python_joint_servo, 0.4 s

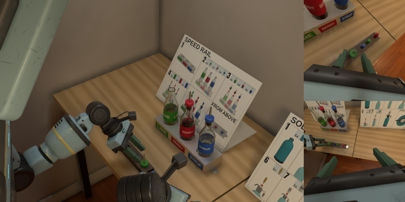R joints 63 29 -51 126 -134 88 33, 443 -50 1071, 50 42 -76, 65 -76 0, 110. L joints 10 1 19 112 30 -84 136, 439 297 843, 56 -32 -76, -50 -87 0, 43. Torso joints 505. Base. Camera 247 -536 1794, 21 74 -64, 96 -28 0
right.servo_j([1.098, 0.514, -0.899, 2.202, -2.334, 1.543, 0.576])
right.gripper.move(0.110)
left.servo_j([0.182, 0.018, 0.334, 1.953, 0.527, -1.458, 2.365])
left.gripper.move(0.043)
torso.move(0.505)
base.move(0.000, 0.000, 0.000)

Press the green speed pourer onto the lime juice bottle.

left.servo_j([0.198, -0.004, 0.314, 1.822, 0.503, -1.346, 2.313])
